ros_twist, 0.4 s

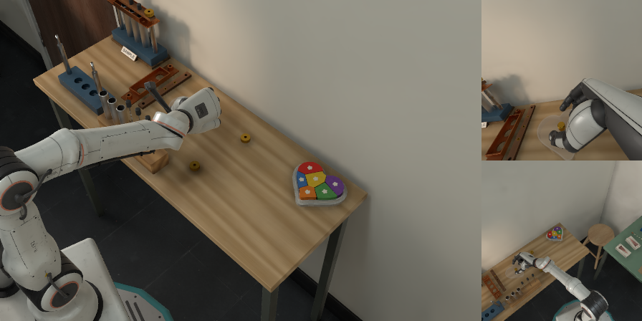R 575 324 875, 3 73 -68, 100 0 4, 35, tips 21 27 177, 22 105 178, 9 62 105, -14 57 94, -30 56 84. Base. Camera 180 -701 1968, 30 55 -78, 87 -49 -1

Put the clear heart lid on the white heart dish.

twist: {linear: {x: -0.001, y: -0.002, z: -0.056}, angular: {x: 0.00, y: 0.00, z: 0.00}}
gripper: {position: 0.026}
thumb: {thumb_x: -0.001, thumb_y: 0.016, thumb_z: 0.000}
index: {index_x: 0.000, index_y: -0.014, index_z: 0.000}
middle: {middle_x: 0.000, middle_y: 0.000, middle_z: 0.000}
ring: {ring_x: 0.000, ring_y: 0.000, ring_z: 0.000}
little: {little_x: 0.000, little_y: 0.000, little_z: 0.000}
cmd_vel: {linear: {x: 0.000, y: 0.000}, angular: {z: 0.000}}
